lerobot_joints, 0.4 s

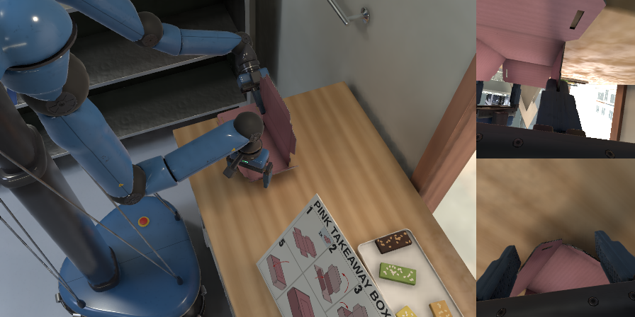R joints -5 1 102 0 -102 -40, 439 -187 61, 0 -1 -100, -70 71 -1, 94. L joints 0 30 39 63 -80 -109, 572 23 61, 0 -88 -47, 100 0 0, 2. Torso joints 801. Base. Camera 187 -842 1178, 18 53 -83, 93 -36 -3
{"right_j1.pos": -4.7, "right_j2.pos": 0.7, "right_j3.pos": 101.5, "right_j4.pos": -0.3, "right_j5.pos": -102.1, "right_j6.pos": -40.1, "right_grip.pos": 100, "left_j1.pos": 0.4, "left_j2.pos": 29.7, "left_j3.pos": 38.5, "left_j4.pos": 63.5, "left_j5.pos": -80.4, "left_j6.pos": -109.3, "left_grip.pos": 2, "t1.pos": 800.8, "forward.pos": 0.0, "left.pos": 0.0, "turn_left.pos": 0.0}

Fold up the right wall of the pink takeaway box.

{"right_j1.pos": -7.8, "right_j2.pos": 5.3, "right_j3.pos": 96.6, "right_j4.pos": 0.1, "right_j5.pos": -101.9, "right_j6.pos": -37.3, "right_grip.pos": 100, "left_j1.pos": 0.3, "left_j2.pos": 29.8, "left_j3.pos": 38.3, "left_j4.pos": 63.5, "left_j5.pos": -80.2, "left_j6.pos": -109.3, "left_grip.pos": 0, "t1.pos": 800.7, "forward.pos": 0.2, "left.pos": 0.1, "turn_left.pos": 0.0}
